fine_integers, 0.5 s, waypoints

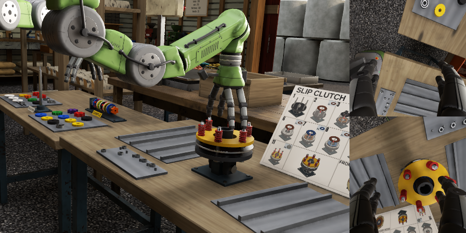R 500 -356 1014, 0 0 -100, 62 79 0, 126, tips 19 -74 147, 18 73 146, -18 73 147, -18 -73 147. L 645 348 1035, 0 0 -100, 100 -3 0, 126, tips 19 74 147, 18 -74 147, -18 -74 146, -18 74 147. Base. Camera -482 -799 1250, 83 52 -22, 54 -84 6
50027,-35640,101355,10289,29660,-61,12610,1851,-7401,14661,1842,7325,14647,-1842,7303,14665,-1842,-7297,14690,64512,34771,103513,-22532,-21890,39,12610,1855,7355,14680,1842,-7411,14684,-1842,-7443,14636,-1842,7405,14672,0,0,0

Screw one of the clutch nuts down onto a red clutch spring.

49580,-33150,101378,11298,29303,-66,11014,1852,-6122,14658,1842,6233,14643,-1842,6210,14650,-1842,-6253,14675,64498,34761,103518,-22535,-21892,41,12610,1830,7284,14756,1842,-7343,14697,-1842,-7451,14630,-1842,7464,14618,-22,-5,-1
